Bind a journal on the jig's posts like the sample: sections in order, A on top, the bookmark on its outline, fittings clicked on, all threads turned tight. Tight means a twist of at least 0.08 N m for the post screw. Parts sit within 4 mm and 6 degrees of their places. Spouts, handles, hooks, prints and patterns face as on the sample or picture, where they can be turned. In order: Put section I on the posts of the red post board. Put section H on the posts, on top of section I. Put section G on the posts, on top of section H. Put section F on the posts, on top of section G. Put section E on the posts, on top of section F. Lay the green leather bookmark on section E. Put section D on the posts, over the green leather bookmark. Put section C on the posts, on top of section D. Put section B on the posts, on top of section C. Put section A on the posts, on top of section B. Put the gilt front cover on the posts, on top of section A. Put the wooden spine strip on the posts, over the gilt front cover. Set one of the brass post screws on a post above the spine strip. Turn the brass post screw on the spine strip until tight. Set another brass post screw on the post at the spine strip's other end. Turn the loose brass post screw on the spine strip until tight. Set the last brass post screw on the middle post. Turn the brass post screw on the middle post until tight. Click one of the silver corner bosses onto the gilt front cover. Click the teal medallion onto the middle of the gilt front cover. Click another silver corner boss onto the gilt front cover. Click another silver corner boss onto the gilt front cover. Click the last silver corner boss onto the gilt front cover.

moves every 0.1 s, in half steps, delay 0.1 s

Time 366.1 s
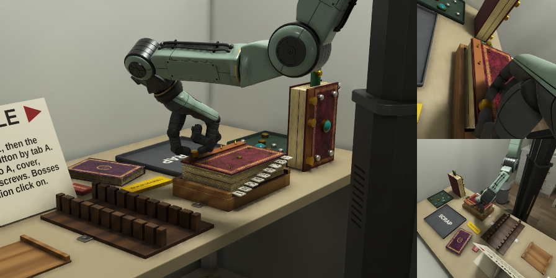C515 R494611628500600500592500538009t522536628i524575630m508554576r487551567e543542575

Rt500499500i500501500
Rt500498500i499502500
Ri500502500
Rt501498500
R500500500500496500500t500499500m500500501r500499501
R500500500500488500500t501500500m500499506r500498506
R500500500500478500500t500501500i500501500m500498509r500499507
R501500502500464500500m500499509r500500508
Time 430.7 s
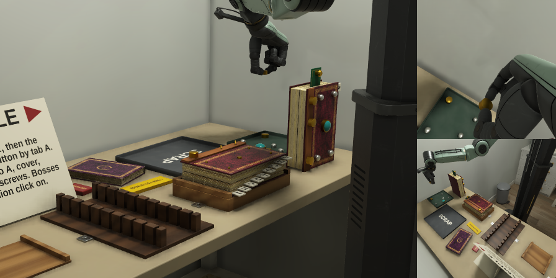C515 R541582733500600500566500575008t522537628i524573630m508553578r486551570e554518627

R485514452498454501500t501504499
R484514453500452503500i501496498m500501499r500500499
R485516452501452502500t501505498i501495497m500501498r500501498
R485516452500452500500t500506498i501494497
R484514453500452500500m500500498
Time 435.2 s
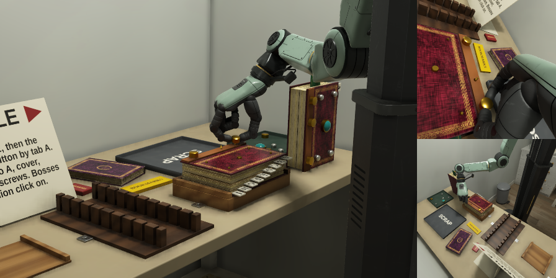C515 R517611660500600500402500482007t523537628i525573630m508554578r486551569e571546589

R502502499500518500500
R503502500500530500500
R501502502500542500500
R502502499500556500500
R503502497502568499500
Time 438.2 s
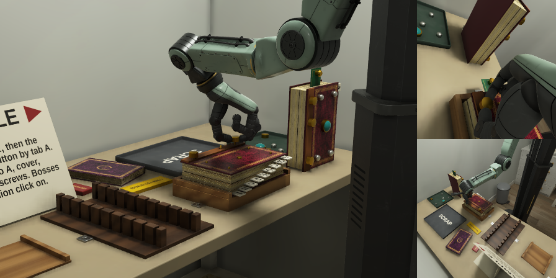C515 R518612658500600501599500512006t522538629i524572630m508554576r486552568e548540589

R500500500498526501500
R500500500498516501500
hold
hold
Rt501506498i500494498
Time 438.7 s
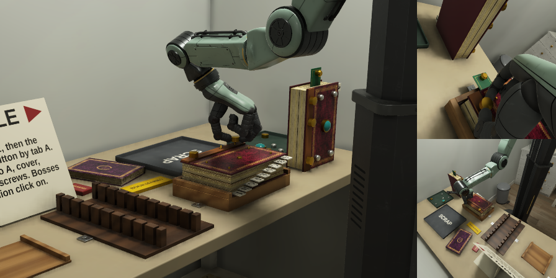C515 R518612658500600501599500489006t522538629i524572630m508554576r486552568e544536595

Rt500502499i500498499
Rt500499500i501500500
Ri500501500
R500498500t500499500
Ri500501500
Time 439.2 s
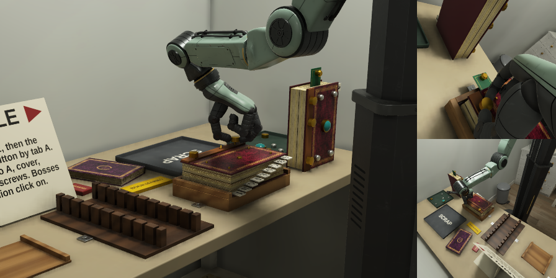C515 R518612658500600501599500489009t522536629i524574631m508554576r486552568e544536595

Rt500497500i500503499
Rt500497500
hold
Rt500500499i499501500m500499503r500499503
Rt500502500m500498508r500498507
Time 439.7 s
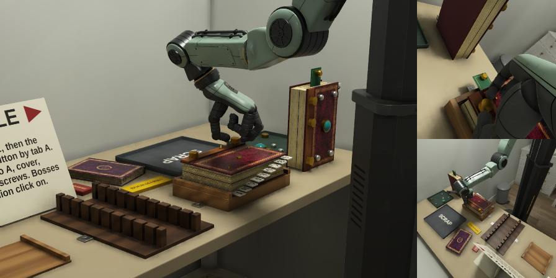C515 R518611658500600501599500489014t522533629i524577630m508554576r486552568e544536595

R500500500500496500500m500498509r500497508
R500500500500490500500t500501500i500501500m500499508r500498507
R502500499500478500500m500501506r500499505
R503498500500464500500
R503500500500444500500r500500502
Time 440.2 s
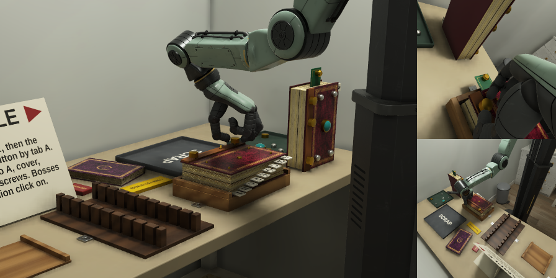C515 R518611658500600500600500502012t522535629i523578630m508552588r486548578e547539591

R503500500500430500500
R503500500500424500500m499500501
R503500500501422502500
R501502502503422500500m500500501
R501502502503422500500
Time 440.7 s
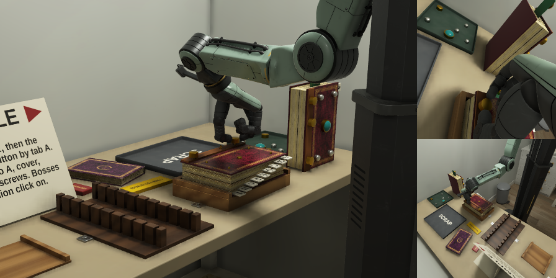C515 R519611659499600499576501564012t522535629i523578630m508553589r486548579e561548575

R501500502501424502500
R501500502501428502500
R501500502501432502500
R501500502501436502500
R500500503501440502500
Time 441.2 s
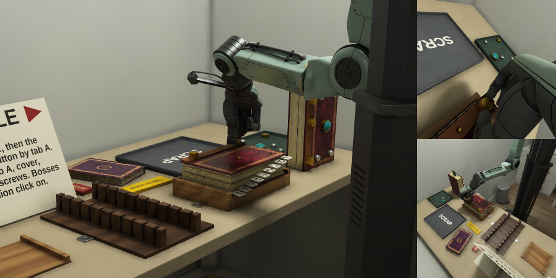C515 R519611659500600499518501598012t522535629i523578630m508553590r486548579e575551563

R500500503501444502500
R500500503501448502500
R498502501500450503500
R498500501500450503500
R500500503500450500500
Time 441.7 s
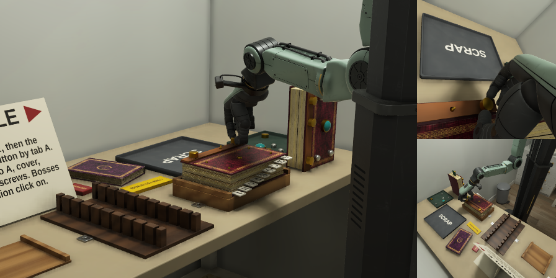C515 R518611659500600499471501596012t522535629i523578630m508553590r486548579e578552560

R500500503500450500500
R498500501500450500500
R500500500500448500500
R500500500500446500500
R498500501500444500500
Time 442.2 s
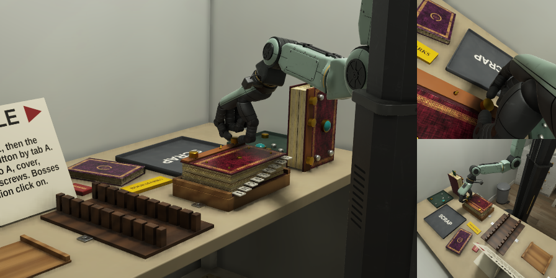C515 R518611660500600500430500571012t522535629i523578630m508553590r486548579e578551563

R498500501498442501500
R498500501498436501500
R498500501499430498500
R498500501499426498500
R497500500499422498500
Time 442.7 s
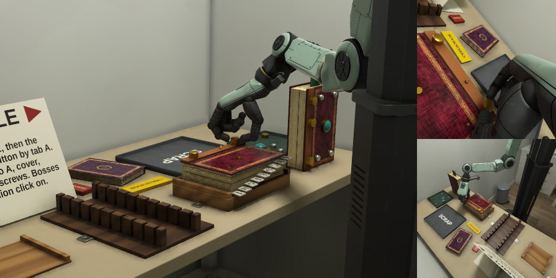C515 R518611660500600500402500520012t522535629i523578630m508553590r486548579e574549577

R499500498499422498500
R499500498499422498500
R499500498499422498500
R499500498499422498500
R499500498499422498500
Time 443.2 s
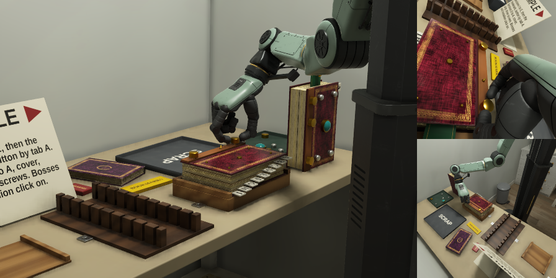C515 R517611660500600501418500442012t522535629i523578630m508553590r486548579e565539603

R500500497499424498500
R499498496500432497500
R500498497500444497500
R500500497500460497500
R499500498499476498500
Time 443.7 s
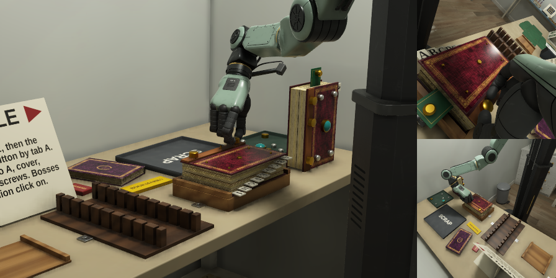C515 R517611659499600501464500407012t522534629i523578630m508553590r486548579e556530614

R500500500499488498500
hold
hold
R500498500500498500500
Ri500496500
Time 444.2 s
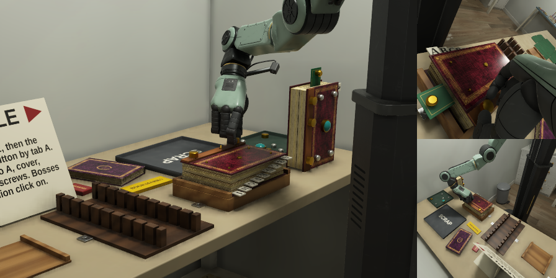C515 R517611659500600500476500403012t522534629i523578630m508553590r486548579e553527616

R498500501
R498500501502504499500i500496500
R498500501502512499500i500496500
R500500500500518500500i500496500
R501500502498530501500i500499500
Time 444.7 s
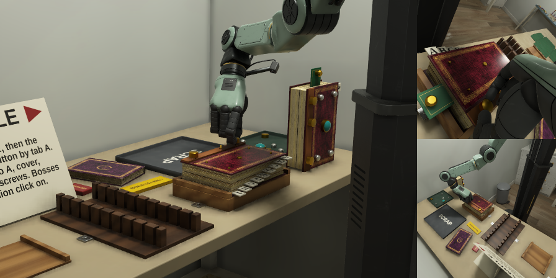C515 R517611659501600501473501404010t522534629i524574630m508553590r486548579e554528616

R501500502500542500500t500504499i500498499m500500498r500500499
R503500503500560500500t501507498i501495497m500499496r500500496
R503500503500574500500t501509497i501493496
R501500502501580502500m500500496r500500496
R501500502501582502500t501508497i502492496m500500496r500500497
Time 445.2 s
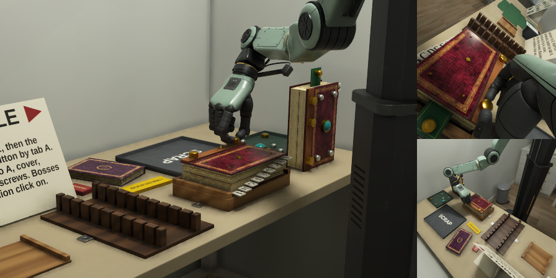C515 R517611660501600500432501427006t522537628i524573630m508552586r486548576e562536607

R503502503501582502500m500500496r500500497
R504502502501582502500m500500496r500501497
R503502500501582502500i501491497m500500496r500501497
R503502500500582500500
R503502500500576500500m500500497r500501497
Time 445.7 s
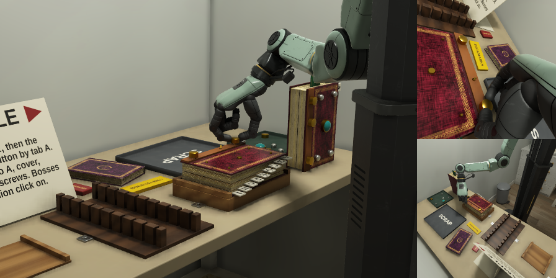C515 R517611660500600499400500504006t522538628i524573630m508552580r486549571e573548581

R503502500503570500500
R503502500503566500500m500501498r500501498
R504502499500560500500
R504502499500556500500m500502499r500502499
R502502499502554499500
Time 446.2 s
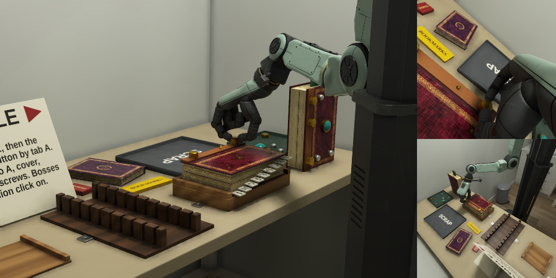C515 R518611660500600499422501563006t522538628i524573631m508553577r486551568e577551565

R502502499502552499500
R502502499502550499500
R502502499500550500500
R502502499500548500500
R502502499500548500500
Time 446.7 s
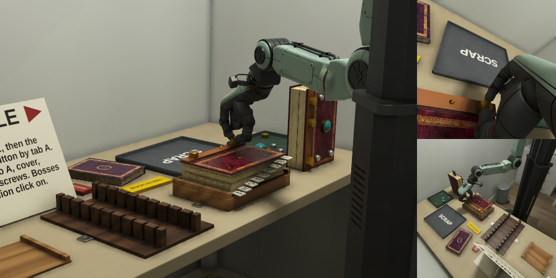C515 R518611660500600499457501590007t522537628i524572631m508554576r486552567e578551561

R502502499500550500500
R503502497500554500500
R502502496500556500500
R500502497500558500500
R500502497500562500500
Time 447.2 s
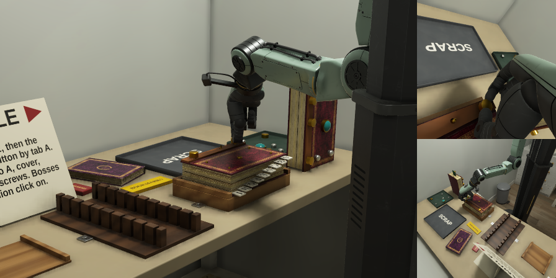C515 R519611660499600500505500600007t522538628i524573631m508554576r486552567e576551562

R500502497499566498500
R500502497499572498500
R497502497500578500500
R497502497500582500500
R497502497497582500500
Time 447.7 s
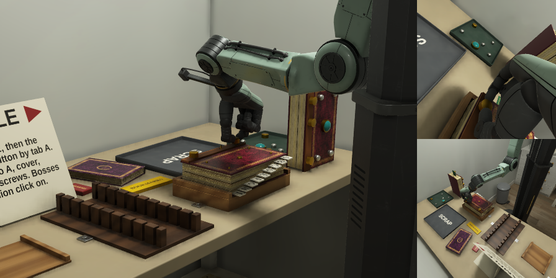C515 R519611659499600501572500570007t522538628i524573631m508554576r486552567e560547576

R497502497497582500500
R497502497497580500500
R499502498499568498500
R499502498500554500500
R499502498498538501500
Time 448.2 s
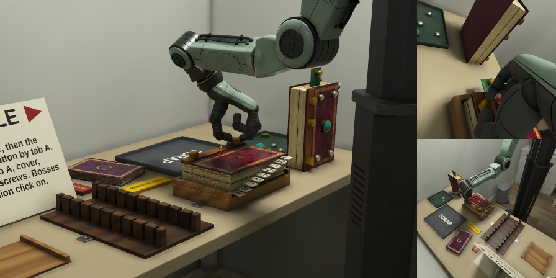C515 R518611659500600501599500511007t522538628i524572631m508554576r486552567e547540590

R499502498498524501500
R500502500500512500500
hold
hold
Rt501504499i501495497
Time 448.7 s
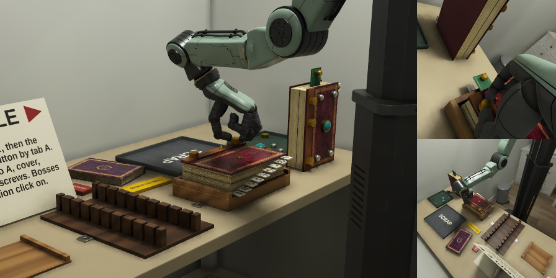C515 R518611658500600501599500489007t522538628i524572631m508554576r486552567e544536595

Rt500501500i500499500
Rt500499500i500501500
hold
Rt500499500i500501500
Rt500498500i500501500
R500500500t500496501i500503500
Rt500496500
Rt500498500
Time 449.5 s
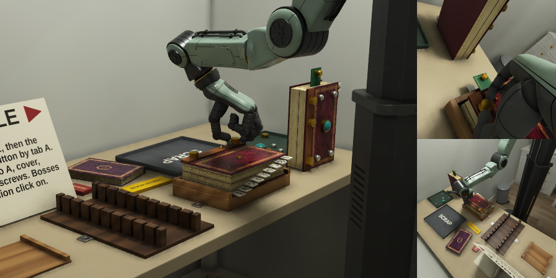C515 R518611658500600501599500490013t522533628i524576631m508554576r486552567e544536595

Rt500501500i499502500m500499506r500498505
R498500501500498500500t500502500m500500507r500497508
R498500501500494500500t500502500m500500507r500497508
R500500500500488500500m500500507r500499506
R503500500500476500500m500499506r500499504
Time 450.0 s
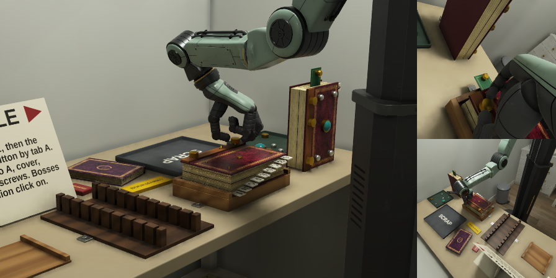C515 R518611658500600500600500495013t522534628i523578631m508554585r486549576e545537594

R503500500500460500500r500500503
R503500500500442500500m500499502
R503500500500428500500r500500501
R503500500500424500500
R501500502501424502500
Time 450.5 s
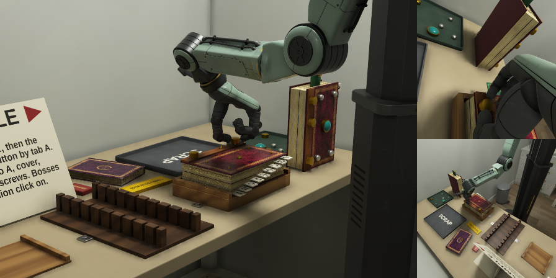C515 R518611659500600499587501549012t522534628i523578631m508552589r486548579e555545581

R501500502501422502500
R503502503503422500500
R503500503503424500500
R501500502501428502500
R500500503501432502500
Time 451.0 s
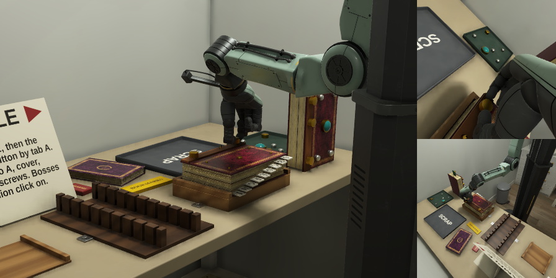C515 R519611659501600499539500592012t522534628i523578631m508552589r486548579e568550569

R500500503501436502500
R500500503500442503500
R500500503500446503500
R498500501501448502500
R500502500501450502500
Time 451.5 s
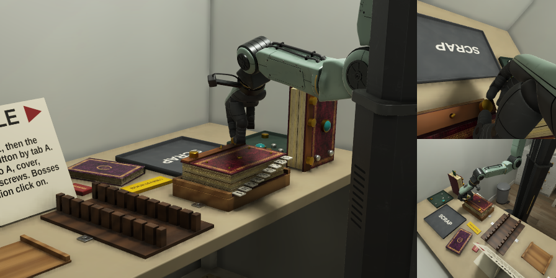C515 R518611660501600499478501597012t522534628i523578631m508552589r486548579e578551561

R501500502501450502500
R500500503501450502500
R498500501498450501500
R498500501498450501500
R498500501500448500500
